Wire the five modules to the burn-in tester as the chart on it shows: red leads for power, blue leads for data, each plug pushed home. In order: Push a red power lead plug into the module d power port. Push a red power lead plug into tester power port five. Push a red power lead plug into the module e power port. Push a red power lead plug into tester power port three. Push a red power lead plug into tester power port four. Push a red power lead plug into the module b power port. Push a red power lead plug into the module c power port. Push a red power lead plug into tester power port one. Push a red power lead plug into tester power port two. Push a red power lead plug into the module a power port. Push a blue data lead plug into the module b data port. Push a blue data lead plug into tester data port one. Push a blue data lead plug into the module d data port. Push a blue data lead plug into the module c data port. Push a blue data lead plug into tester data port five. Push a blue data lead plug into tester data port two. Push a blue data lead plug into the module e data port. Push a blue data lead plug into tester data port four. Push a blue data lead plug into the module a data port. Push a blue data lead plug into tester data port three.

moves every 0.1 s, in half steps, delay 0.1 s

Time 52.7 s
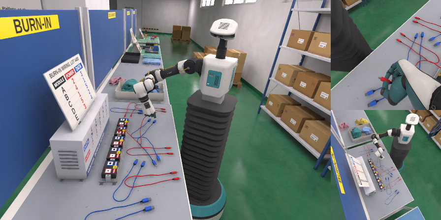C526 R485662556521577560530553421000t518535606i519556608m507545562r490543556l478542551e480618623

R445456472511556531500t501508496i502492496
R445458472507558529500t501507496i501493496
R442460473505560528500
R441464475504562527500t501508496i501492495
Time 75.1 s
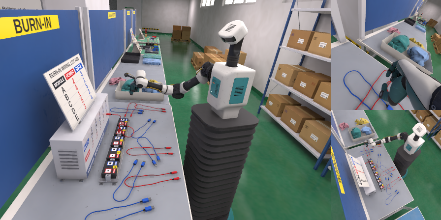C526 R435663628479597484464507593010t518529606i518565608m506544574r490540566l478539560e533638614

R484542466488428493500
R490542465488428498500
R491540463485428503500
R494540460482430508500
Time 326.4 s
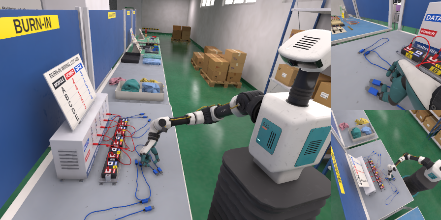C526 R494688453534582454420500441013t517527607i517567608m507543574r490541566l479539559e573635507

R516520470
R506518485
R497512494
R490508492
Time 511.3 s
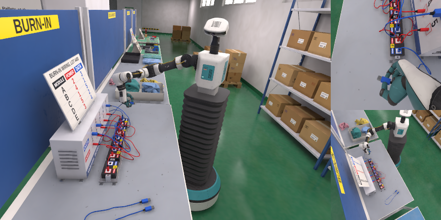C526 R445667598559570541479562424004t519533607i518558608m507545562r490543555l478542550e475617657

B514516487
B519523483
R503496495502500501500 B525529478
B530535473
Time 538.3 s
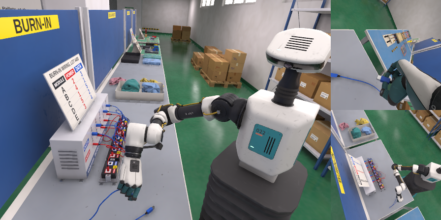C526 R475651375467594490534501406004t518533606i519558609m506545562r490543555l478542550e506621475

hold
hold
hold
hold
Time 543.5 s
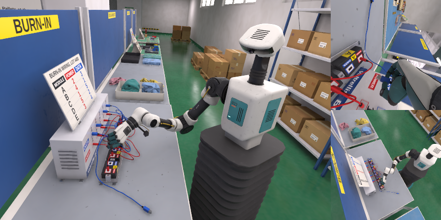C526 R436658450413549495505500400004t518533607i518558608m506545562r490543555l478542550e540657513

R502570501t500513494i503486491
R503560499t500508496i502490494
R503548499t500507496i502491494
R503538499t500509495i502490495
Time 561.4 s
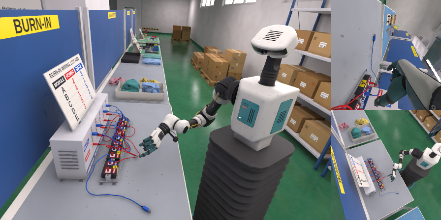C526 R479662453416552484511488401055t515498624i515594625m506543574r490540566l479539560e574653534

R498520453483506452500t500511500i500488500
R497524446481508444500t500513500i500488500
R495524443481508439500t500511500i500488500
R494522440482508440500t500509500i500493500
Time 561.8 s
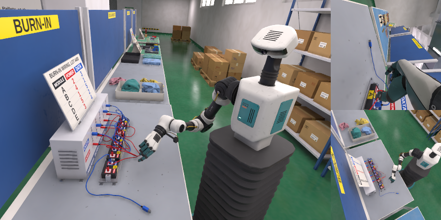C526 R480667445435573481501476403032t515513625i515577625m506543574r490540566l479539560e569658524

R493520437482508440500t500509500i500495500
R493520434483508439500t501501499i501496499
R492518436485510439500t501511497i502485497m500500498r500500498l500500498
R490516435487510440500t500504499i500497499m500500501r500499500l500499500
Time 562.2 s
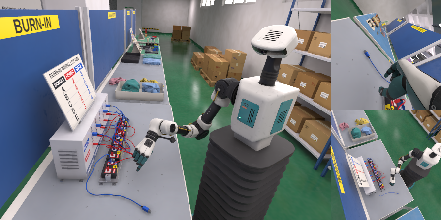C526 R479673433468591473484467407018t515523625i515569625m507543574r490540566l479539560e560661508

R493514434490512440500t501513498i501491498m500500499r500500498l500500499
R493514434490512440500t500498501i499503501m500500501r500500501l500500501
R493514433491514441500t501506499i501494499m500500498r500501499l500501499
R495514434496514441500t499493502i499507502m500500501r500500501l500500501
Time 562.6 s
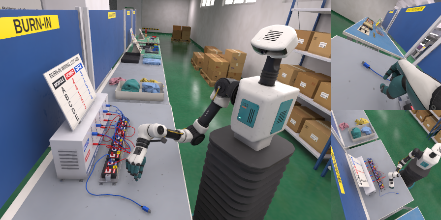C526 R479677419505594467463471412004t516532623i516560623m507543573r490540565l479539559e551660493

R497514435499514443500r500500501
R500514438500514445500t499494501
R504514447502512455500
R505514457501510464500
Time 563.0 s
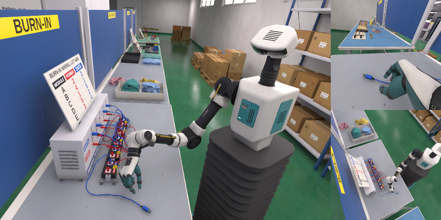C526 R479680407538585464447488416014t515526624i515567625m507543574r490540566l478539560e543656479

R504514472502506476500
R503512486500504487500
R503506495
hold
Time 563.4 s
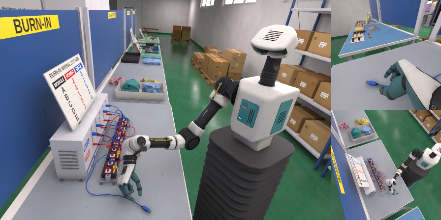C526 R480683400552576462441500419014t515526624i515567625m507543574r490540566l478539560e540653473

R503496499502500501500
hold
hold
hold
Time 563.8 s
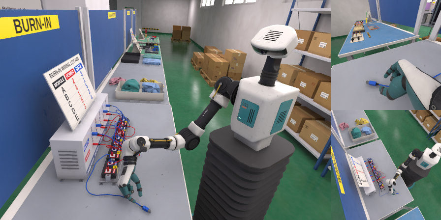C526 R480683400552577462441500419014t515526624i515567625m507543574r490540566l478539560e540653472

hold
hold
R504496502
hold
R504496502
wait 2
R510498494
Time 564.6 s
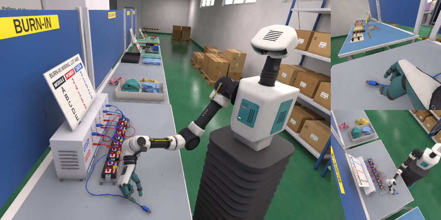C526 R480683400552577462441500419014t515526624i515567625m507543574r490540566l478539560e540653473

R517500489500498500500
R528506481500494500500
R533510477500490500500
R534514475500488500500
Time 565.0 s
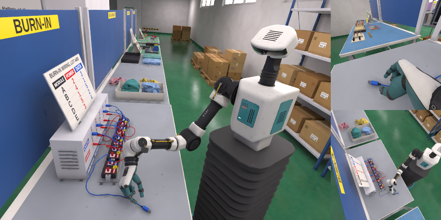C526 R483684399553577463443500418014t515526624i515567625m507543574r490540566l478539560e542654471

R529516480499488502500
R523518483499490502500
R517518489
R510514494
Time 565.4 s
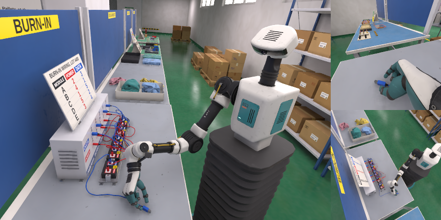C526 R489688395555577467450500414014t515526624i515567625m507543574r490540566l478539560e544654467

R505510498
R503506499500500500500
R503506499
hold
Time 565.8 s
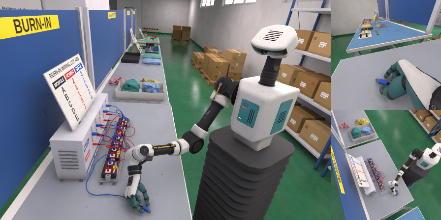C526 R489691394555577468450500413014t515526624i515567625m507543574r490540566l478539560e545654467

hold
hold
Rt500505500i500495500
hold
R503500499i500495500
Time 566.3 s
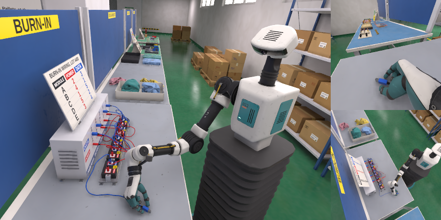C526 R489691394555577468450500413010t516529624i515564626m507543574r490540566l478539560e545654467

Rt499504500i500495500
Ri500495500
Rt499504500i501494500
Rt499504500i501494500
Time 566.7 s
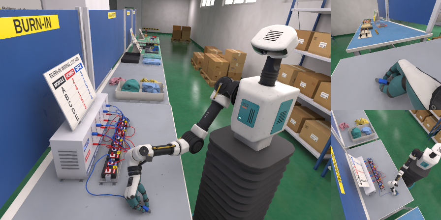C526 R489691394555577468450500413004t516532624i516559626m507543574r490540566l478539560e545654467

Rt499505500i501494500
Rt499507498i501493497
Rt500519493i503481491m500500497r500500498l501500498
Rt502529486i505472484r500500497
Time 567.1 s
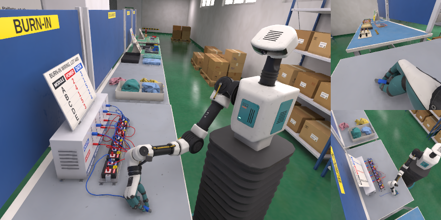C526 R489691394555577468450500413001t517533625i516556626m507543574r490540566l478539560e545654467

Rt502532485i506471484m500500497r500500497l501500497
Ri506470484m500500497r500500497
Rm500500497r500500497l501500497
Rm500500497r500500497
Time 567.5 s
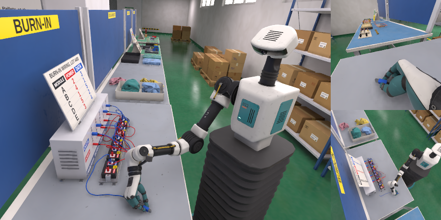C526 R489691394555577468450500413000t517535624i516555625m507543569r490540562l479539556e545654467

Rm500500497r500500497l500500498
Rm500500497r500501497l500500498
hold
Rm500500497r500501498l500501498
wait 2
R503490499m500501499r499501499l500501499
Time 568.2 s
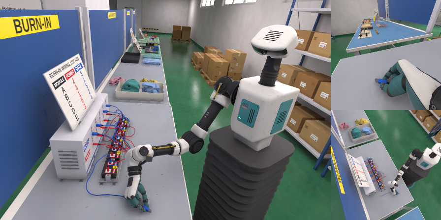C526 R489691394555577468450500413000t517535624i516555625m507544564r490541557l479540552e545654467

R503480499
R503466499t502528488i505472486m500501499r500501499l500501499
R503452499t502520493i504480491r500501499l500501499
R503434499t501514495i502485494
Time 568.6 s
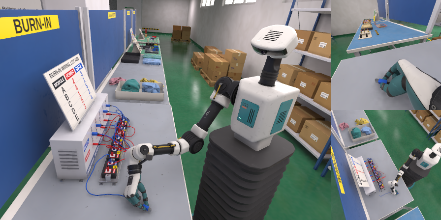C526 R489688394555577468450500414000t516535624i516555625m507545563r490542556l478541551e545654467

R503420499r500501499
R503404499
R503392499t501518494i503482493r500501500
R498380504t502521492i504479491
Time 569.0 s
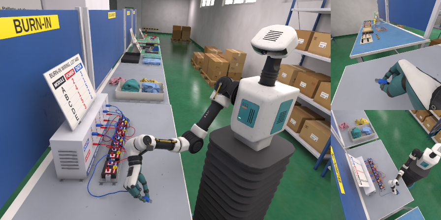C526 R490674394555577467450500414001t516534624i516556625m507545563r490543555l478542550e544653467

R494378511500502496500t502519493i504481492
R479392522501512485500t502521492i504479491
R466412534504524472500t502518494i503482493
R455432544506534464500t502521492i504479491
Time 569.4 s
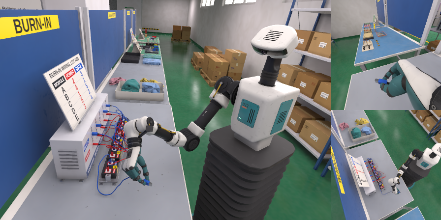C526 R488652396557575466447502415001t516534624i516555626m507545563r490543555l478542550e537649466

R454442548506538460500t502515495i503485494
R456452547507540458500
R461458542506538460500
R469466536504534463500t501515495
